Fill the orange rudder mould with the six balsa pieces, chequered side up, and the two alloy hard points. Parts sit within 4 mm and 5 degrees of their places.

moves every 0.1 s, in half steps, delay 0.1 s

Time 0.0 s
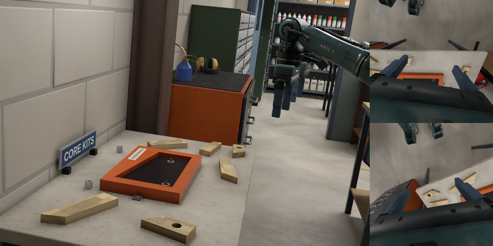C514 R604559622501600500460500409110e667520658 L572555537500600500460500408110e629526496

hold
B502501499
B506505496
B512510492
B518516488
B524521484
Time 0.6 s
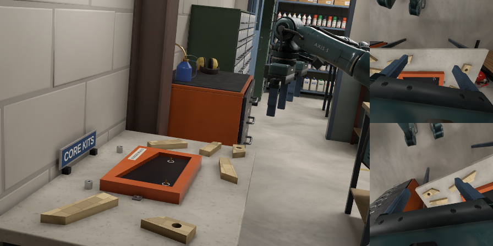C514 R600559622500600500458500409110e663520657 L566555538500600500458500409110e622526495

B529525480
B534528477
B537531475
B540534473
B543536472
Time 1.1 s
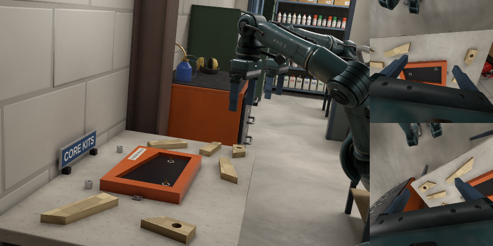C514 R581559624500600500450500413110e647520654 L540555543500600500451500413110e592526496

B545537471
B545537470
B544537470
B542536472
B540534473
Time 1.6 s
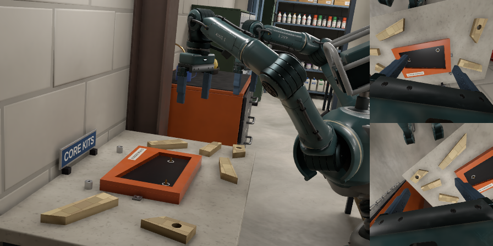C514 R558559629501600500442500418110e630520653 L510555552500600500442500418110e562526500

B537531475
B534528478
B529524481
B523520484
B518515488
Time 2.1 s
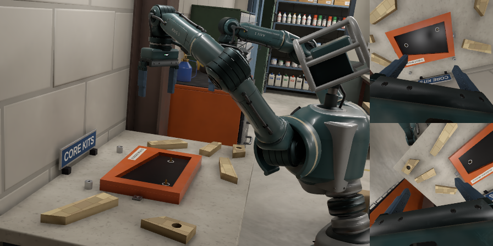C514 R539559635501600500435500424110e610520652 L484555563500600500435500424110e527526507

B512510492
B506505496
hold
hold
hold
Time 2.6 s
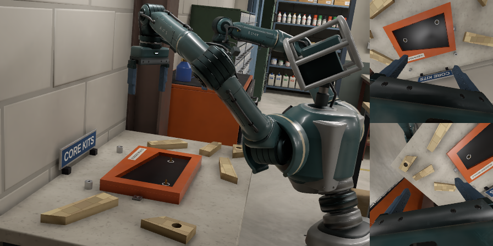C514 R536559636501600500434500425110e607520652 L480555565500600500434500425110e522526509

hold
R505500507500502500500 L497500497500498500460
R516500519500504500500 L490500491500498500460
R540500544500508500500 L477504481500494500460
R560500569500512500500 L465510473500490500460
R576498588500516500500e583492555 L454524467500486500460
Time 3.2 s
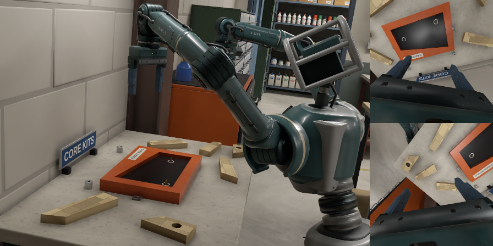C514 R541559642501600500431500428110e615519659 L477556562500600500437500423085e521528508

R585500597500518500500e590496552 L450540462500486500461
R587502598500520500500e592504551 L447566459500484500500
R588508600499520498500e589514550 L449586458500484500500
R586516601501518497500e586520547 L449608458500486500500
R586526601502518499500e584528544 L449620458500486500500
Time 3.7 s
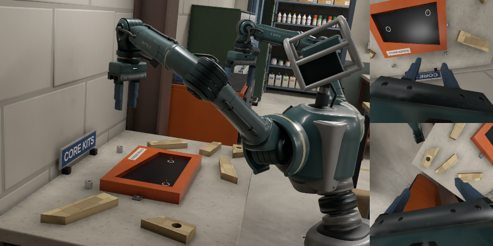C514 R564561668500600499420500440110e639521673 L464571552501600500448500415041e516537502

R587536598500518500500e584546552 L447626461500484500500
R587544598500518500500e580558554 L449622460501484502500
R586550601501520497500 L450608462499486503500
R585552599501520497500e571570542 L453592463500488500500
R584548596499518498500 L465570473500490500500
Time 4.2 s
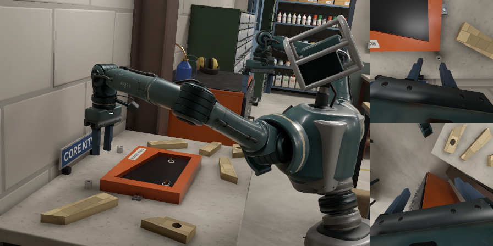C514 R586571693500600500411500454110e660535685 L450602541500600500460500409041e510550498

R579542589500516500500 L478548483501492502500
R562530568502512499500 L490526491
R539520543502508499500 L496512495
R517512521
hold
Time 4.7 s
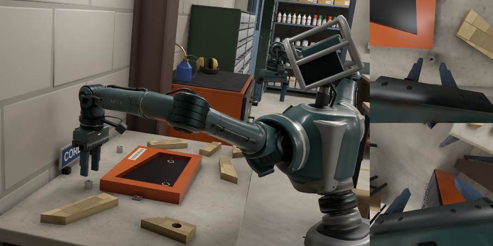C514 R601580710500600499407500464110e670546689 L446611538500600500464500407041e509552498

hold
hold
hold
L498506501
L498514501
L498528501497500499500
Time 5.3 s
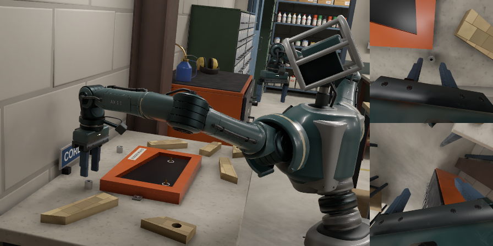C514 R602580711501600500406500465110e670546689 L446612538500600500464500407041e509553498

L500538500
L500532500
L500520500500500500473
L500508500
L500504500
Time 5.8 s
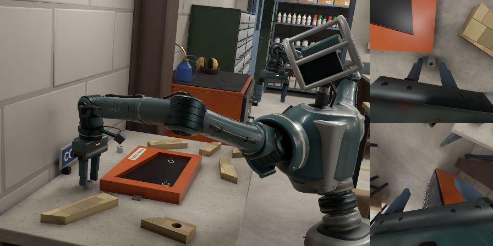C514 R602580711501600500406500465110e670546689 L446619538500600499464499407039e508554498

hold
hold
hold
L500492500
L504480500
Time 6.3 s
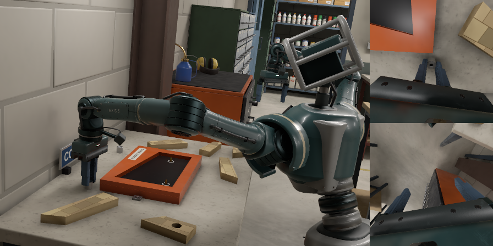C514 R602580711501600500406500465110e670546689 L446619538500600499464499407020e508554498

L523452504
L548432507
L576430512
L597444515
L607468515
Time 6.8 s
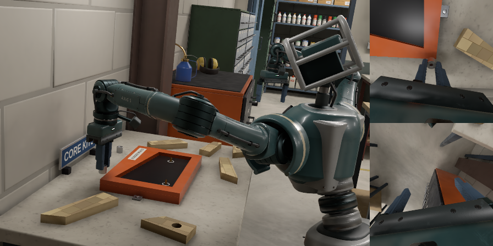C514 R602580711501600500406500465110e670546689 L457606540500600499464499407020e513553492

L610490516501502497500
L610504516e517566461
L608510517e522534469
L606516516e534496471
L602520513
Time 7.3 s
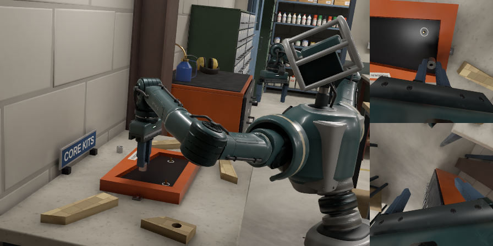C514 R602580711501600500406500465110e670546689 L487604545500600499463499407020e521563479

R500502500 L580522511
L552520507
L527514504
hold
hold
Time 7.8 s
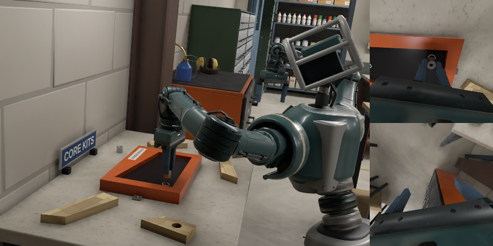C514 R602580711501600500406500465110e670546689 L500608546500600499463499407020e526560477

hold
L500502500
L497504499
L497506499
L495506498
L497506499
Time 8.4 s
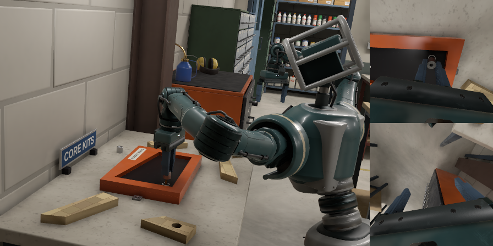C514 R602580711501600500406500465110e670546689 L499609546500600499463500407020e526560476

L497508499
L500508500
L500508500
L500508500
L500508500
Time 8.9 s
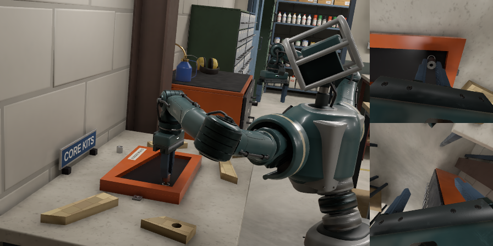C514 R602580711501600500406500465110e670546689 L499611546500600499463499407020e526560476

L500508500
L500508500
L500508500
L500506500
L500504500
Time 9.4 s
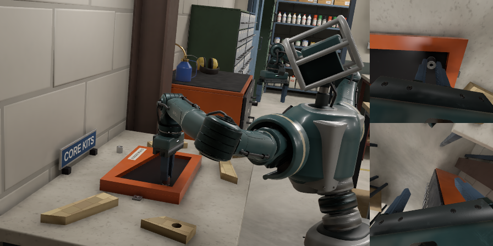C514 R602580711501600500406500465110e670546689 L499613546500600499463499407020e527560476

hold
L500502500
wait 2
L500502500500500500510
L500502500500500500508
hold
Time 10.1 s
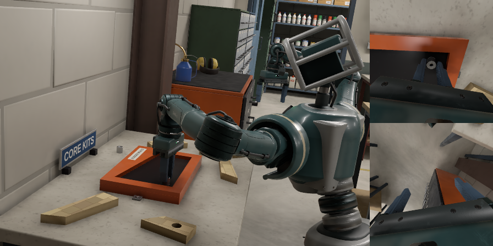C514 R602580711501600500406500465110e670546689 L499614546500600499463499407028e527560476

hold
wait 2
L500490500
L499478503
L495456509
L492444512e474518515
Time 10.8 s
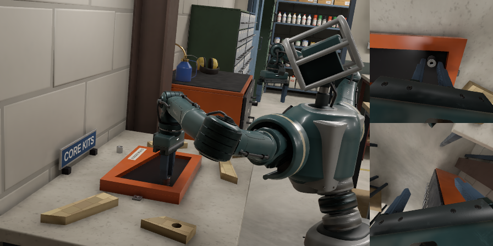C514 R602580711501600500406500465110e670546689 L499609547500600499463499407028e525561477

L493460509e469534515
L497484503e470552512
L498498501e472562511
Le478554509
hold
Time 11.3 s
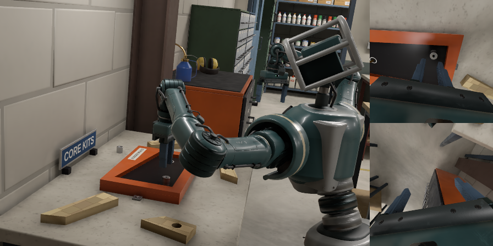C514 R602581711501600500406500465110e670546689 L498604548500600500463500407028e518573480

Le489520504
L500500500498500501500
hold
Le495506504
hold
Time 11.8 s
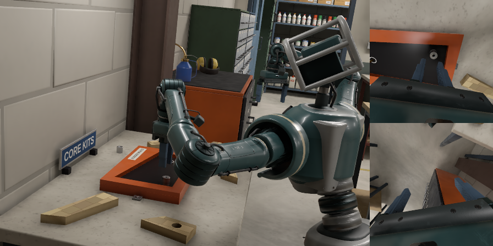C514 R602580711501600500406500465110e670546689 L498604548500600499463499407028e517576481

Le496506501
hold
hold
hold
Le501498497
Le499498498
